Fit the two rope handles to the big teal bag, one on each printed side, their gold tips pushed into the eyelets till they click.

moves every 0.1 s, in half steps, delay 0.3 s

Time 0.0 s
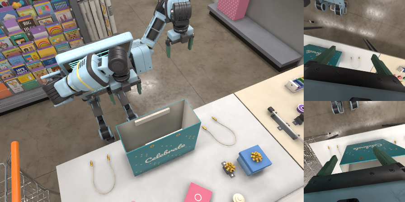C553 R462679393500600500590500544110e394659392 L522672459500600500590500544110e510648529

hold
R500496500 L500496500e509502501
R499486502e501488503 L499486502e524504498
R498472503e499474506 L499474502e533496496
R501462503e498462511 L499462502e531484495
R500452500498500499500e501456514 L499454502e524474495
R500446500e505454519 L500446500e517468491
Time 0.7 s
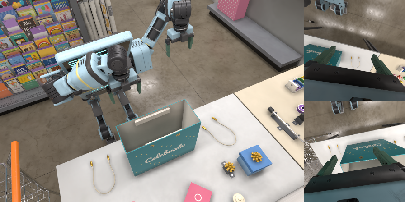C553 R462676394500600500590500544110e394658392 L522670459500600500590499544110e513649528

R500450500e502456517 L500450500500500500500e510466494
R500458500e500458512 L500458500e505466499
R500462500e501460510 L500462500e503464499
R500460500e500460512 L500460500e500462500
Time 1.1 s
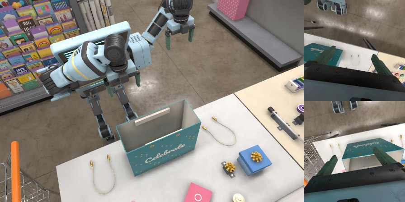C553 R462665394501600499590500544110e394649395 L522659460500600500590500544110e518643527

R500458500e502460513 L500458500e497460501
R500458500e502460513 L500458500e497460501
R500460500e501460510 L500462500e499462502
R500462500e500462507 L501462498e499460502
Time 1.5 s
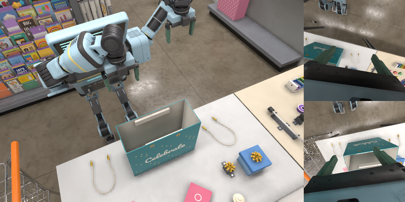C553 R462656394501600499590500544110e394640398 L522650460500600500590500544110e519635526

R500462500e500460507 L501462498e499460502
R501458498e502458513 L498458499e499458502
R501458498e502458513 L500458500e500458500
R501466498e500462504 L501464498e502462501
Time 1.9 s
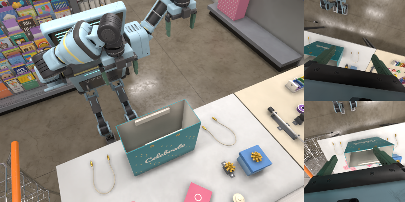C553 R462647394500600499590500544110e394631400 L522641460501600500590499544110e518626526

R501478498502500501500e497468498 L502478497e505466503
R502492497e498482496 L502492497
Re499498497
hold
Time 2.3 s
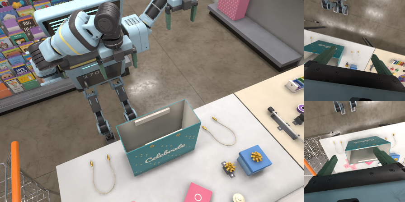C553 R462639394500600499590500544110e395622402 L522633459500600500590500544110e518617526

hold
hold
hold
R500500500 B502502500
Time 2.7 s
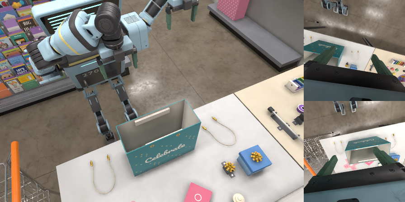C553 R462639393500600500590500544110e395620402 L523632459500600500590500544110e519615526

B506508499
B512515498
B517521497
B522526496
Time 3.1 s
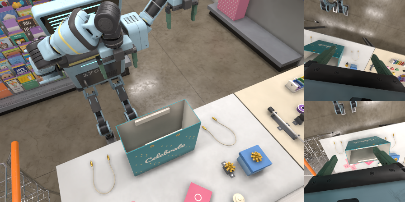C553 R463639393500600500590500544110e395620402 L523632459501600500590499544110e519615526

L504502498 B525530496
B527532496
B527533496
B527533495
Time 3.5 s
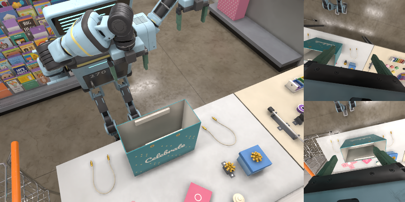C553 R474639390500600500590500543110e405620399 L535632455501600500590499543110e530615523

B525531495
B522527496
B518523497
B514517498
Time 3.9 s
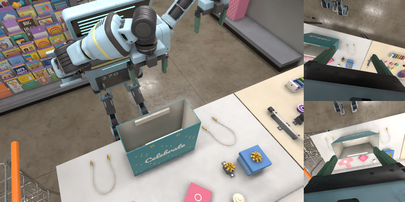C553 R492639384500600500591500542110e422620395 L553632449500600500591500542110e549615517

B509510499
hold
hold
hold
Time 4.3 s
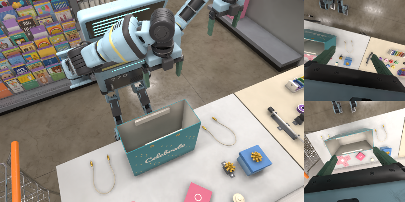C553 R503639381500600500591500541110e434620392 L565633445500600500591500541110e562615512

hold
hold
hold
hold
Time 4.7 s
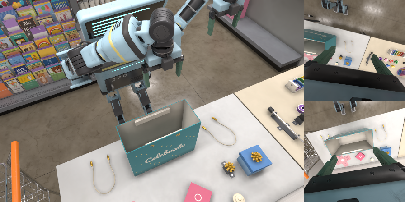C553 R502639381500600500591500541110e435620391 L564632445501600500591499541110e563615512

hold
hold
hold
hold
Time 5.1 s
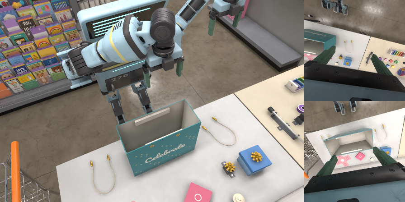C553 R502639381500600500591500541110e435620391 L564632444500600500591499541110e563615512

L502500501
L503500502497498501500
L507502504496494500500
L512504507496492500500
L516506509495492501500e503510518
L519508511492490502500e503512523
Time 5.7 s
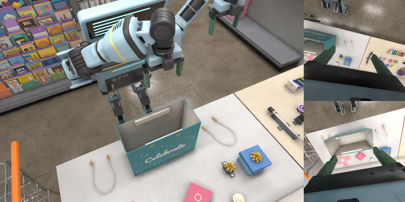C553 R502639381500600500591500541110e435620391 L565632445500600499591500542110e563615512

L523508513489486503500e506518526
L525510512487484502500e509522528
L527512513487484502500e510526531
L530516513486484504500e512530532
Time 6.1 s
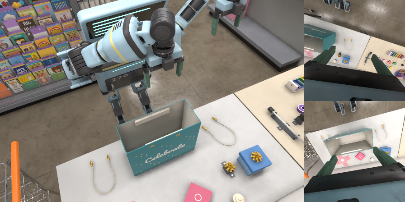C553 R502639381500600500591500541110e435620391 L568634446500600495588503548110e564618516

L532520512484482504500e513536533
L532522512483480506500e513540533
L532524509483480506500e514542531
L532528505482482508500e517546531
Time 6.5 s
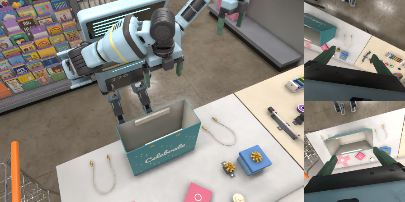C553 R502639381500600500591500541110e435620391 L574636449499599485581510558110e566623523

L532530500481482510500e519552527
L528534495481482510500e520556521
L525534489480482511500e521558516
L520534481480484511500e522558510
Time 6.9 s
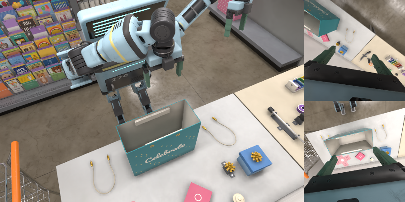C553 R502639381500600500591500541110e435620391 L581642451497596471571522567110e569633530

L516534472480486511500e523560504
L509534464479488513500
L503532455480492514500
L497528445479494513500e526558478
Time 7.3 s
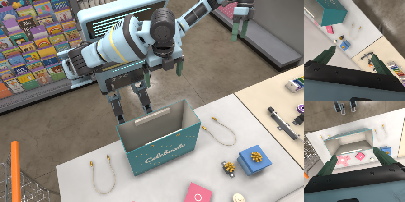C553 R502639381500600500591500541110e435620391 L587649449495589456559539571110e574646534

L490522434477496512500e531564467
L482516416475502511500e534558448
L474508397472510509500
Re500500500 L462502386471514506500e533550420
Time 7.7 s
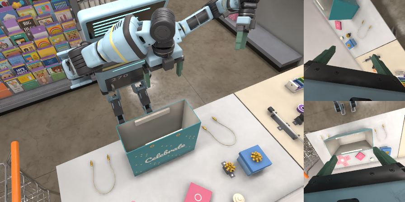C553 R502639381500600500591500541110e435620391 L588656440490580441549555567110e580659532

L452496382474516508500e531542410
L441496385482514515500e523530400
L434508395496510523500e516522401
L424520403510508531500e509516397
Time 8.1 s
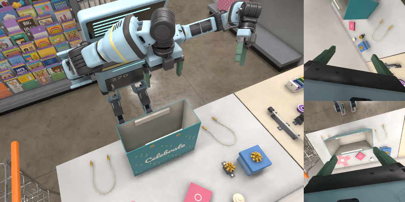C553 R502639381500600500591500541110e435620391 L583659418481566427548571551110e587671518

L415532412520506537500e502512397
L408536419529504538500e494506398
L402536425534502533500e487498398
L397536434536502525500e480494398
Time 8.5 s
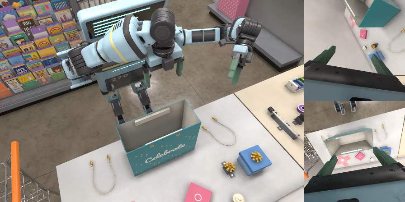C553 R502639381500600500591500541110e435620391 L569660395464558427539581544110e591677495

L393534441536500521500e474488402
L394534448537500517500e470484409
L394532455537498512500e462482409
L395532462536498505500e458476416
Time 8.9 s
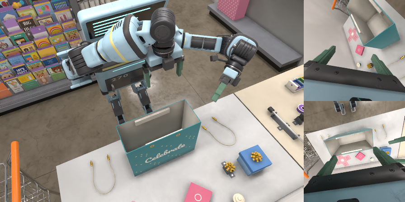C553 R502639381500600500591500541110e435620391 L548668377447562443520575563110e589677472

L400532470534496501500e456472424
L406530476533494498500e454472432
L411526479532490497500e450472434
L418522478531484499500e451472444
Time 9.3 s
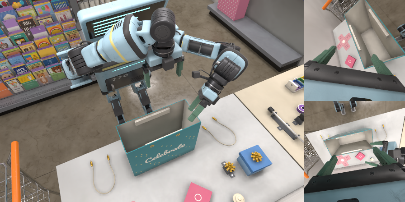C553 R502639381500600500591500541110e435620391 L524675367441571461513556582110e581672452

L428514477528478504500e455476453
L442500473523474509500
L455498474519472511500
L464492475516472512500
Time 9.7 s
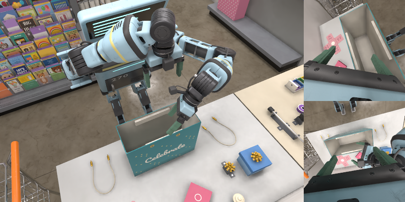C553 R502639381500600500591500541110e435620391 L505682361444579476507533594110e571666437

L471490474515474513500
L475488476514476512500
L478488478512478511500
L482488483510480510500
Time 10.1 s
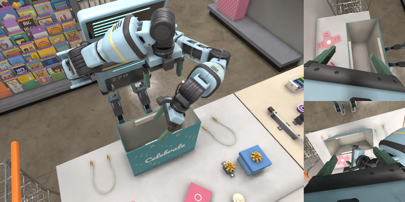C553 R502639381500600500591500541110e435620391 L494681355442578477485518597110e563663430

L485490487508484509500e491492495
L489492487505488507500e496490500
L493494489503490506500
L493496492504492505500
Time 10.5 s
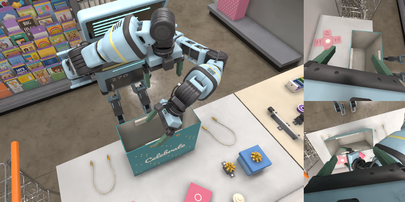C553 R502639381500600500591500541110e435620391 L489679351440576475468506594110e559662427

hold
hold
hold
R473508494500516500493
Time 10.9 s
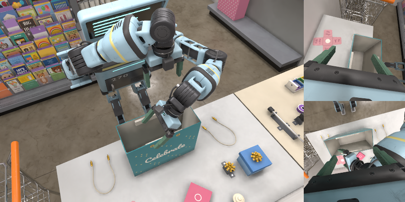C553 R502639381500600500591500541110e435620391 L487677348438573472460500592110e558661426

R443520486500534500481
R420536479500554500500
R411552479500568500488 L497502501501500498460
R409564482500578500500e386504457 L503516502508500482460
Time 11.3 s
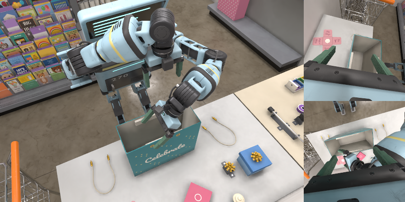C553 R501639381500600500593500537103e432620389 L487677348438573472460500591110e558660426

R412572484502582501488e388506470 L508534502518500462460
R412576484502584501500e395510478 L507540504518500457460
R413580482500584500487e402522478 L507536504514500464473
R416586482500584500500e406542471 L508522502509500477500
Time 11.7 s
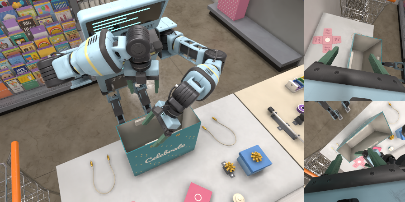C553 R482650376500600499599500489079e409620378 L487679348442577474460500591086e557659425

R419590481500584500487e409552473 L504508500
R419594481502584501500e412560477
R421596480500584500488e418558485
R426600480500582500500
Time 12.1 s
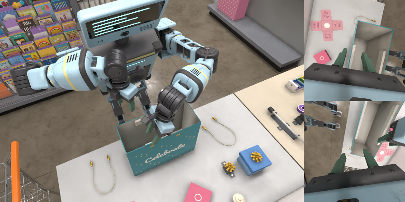C553 R463668372500600500574500432053e387625372 L488686349464592484460500592045e548653422

R430602481500582500500
R438604480500584500500
R445606482500584500500
R454608483500584500500e464542502
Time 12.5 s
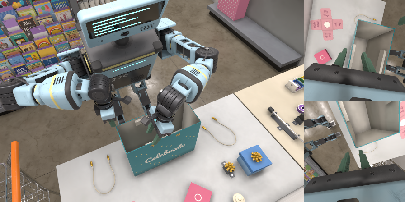C553 R446689367500600500519500402028e368638368 L489686349464592484460500592045e548653421

R463610483500584500500e475540499
R474612485500584500500e488542493
R480616486500580500500e500542488
R485614489500568500500
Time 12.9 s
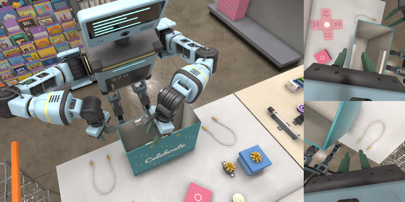C553 R434713363500600500457500410028e357648369 L489686349464592484460500592045e548653421

R489608491500556500500
R494584494500536500500
R497558498500518500500e505540491 Le500498500
R500530500498508499500e502530497
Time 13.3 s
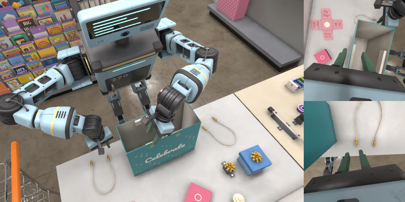C553 R429738360500600501414500448028e356658366 L489686349464592484460500592045e548653421

Re500512500
hold
hold
hold
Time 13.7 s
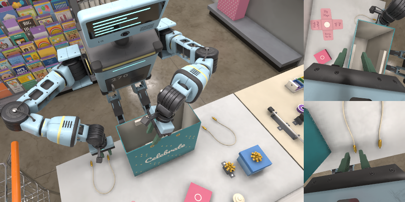C553 R428752360500600500406500465028e357666364 L489686349464592484460500592045e548653421

hold
R499518495499500502500 L504516500500498500492
R497538489499502502500 L507532500500498500490
R498544492 L505542499
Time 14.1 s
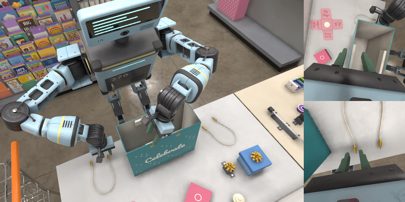C553 R428752360500600500406500465028e357666365 L489686349464592484460500592045e548653422

R500538496 L499542497
R500528500 L497538498
R500518500 L497530498
R500510500 L498518499
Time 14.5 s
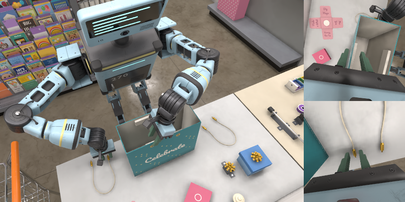C553 R428759358500600500406500466028e359669364 L490692349464592484459500591035e550656422

hold
R500502500
hold
R500502500500500500472 L500500500502500501465
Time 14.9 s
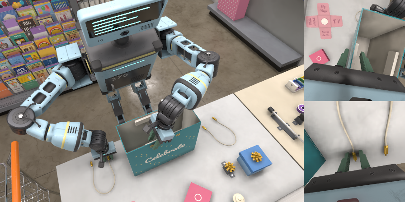C553 R428763358500600500406500466028e360672363 L489698349464592484459500591035e550659421

hold
L500500500500500500500
hold
hold
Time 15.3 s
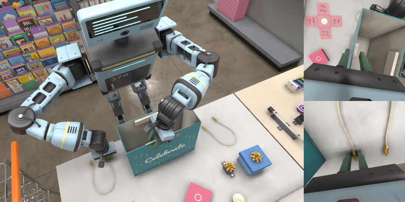C553 R428763358500600500406500466013e360672363 L489698349464592484459499591024e550659421

hold
R498496499
R497472501500492500500
R499440502500482500500
R495408504502466501500e476452514
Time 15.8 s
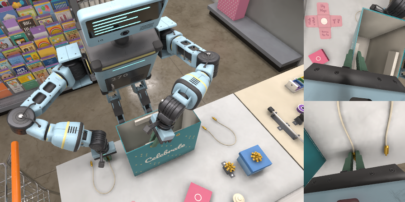C553 R428763358500600500406500466010e360672363 L489698349464592484459499591013e550659421

R492392507502448501500e474448522
R485392510502432501500e469454526
R485400510500420500500
R485416514502418501500
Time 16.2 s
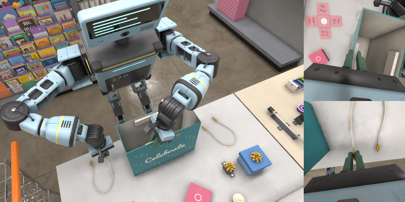C553 R427748359500600500415500448010e356666365 L489698349464592484459499591013e550660421

R491424516502418501500
R500432521502418501500e494474510
R511436525500416500500e504472505
R528442532500416500500e522472494 L500500500
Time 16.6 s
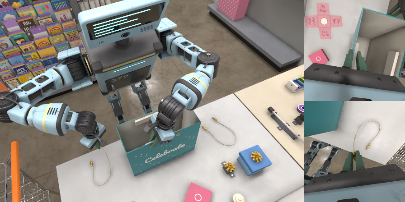C553 R424727361500600500458500409010e349658370 L489698349464592484459500591013e550660421

R540450539500418500500e535470488
R554454543500418500500e552464482
R563462543502418501500e564466477
R567470541502418501500e570474475
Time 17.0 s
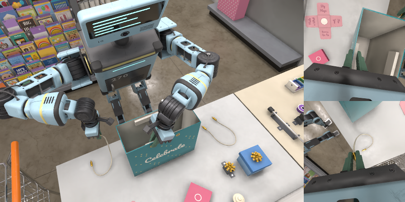C553 R428714368500600500519500402010e350653371 L489698349464592484459500591013e550660421

R564476537500418500500e570480478
R563480534501418498500e568484482
R565482531501418498500e572488484
R565486528502418501500e573492485
